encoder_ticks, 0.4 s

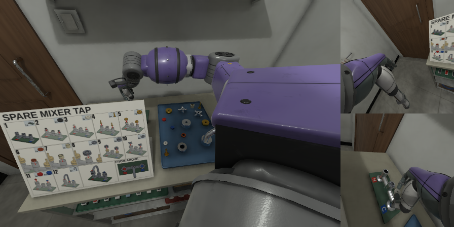R joints 100 74 -76 110 56 -70 58, 526 -356 149, -1 1 -100, 95 -30 -1, 6, tips 18 32 106, 18 61 108, 7 44 66, -10 42 58. L joints 101 80 -39 131 84 -96 47, 401 291 319, 0 0 -100, -100 0 0, 96, tips 15 12 123, 21 -106 124, 4 -106 125, -13 -107 122. Torso joints 445. Base. Head -60 43. Camera 123 -72 485, 37 -64 -68, -86 -51 0
3188,2890,1184,3301,2688,1248,2707,6,18,32,106,18,61,108,7,44,66,-10,42,58,3193,2953,1603,3535,3005,961,2584,96,15,12,123,21,-106,124,4,-106,125,-13,-107,122,445,0,0,2048,1371,2532

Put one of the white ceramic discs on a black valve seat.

3213,2695,1137,3026,2699,1340,2587,2,17,34,105,18,58,107,7,44,66,-10,42,59,3197,2952,1605,3533,3008,958,2583,96,15,12,123,21,-106,124,4,-106,125,-13,-107,122,443,0,0,2048,1372,2532
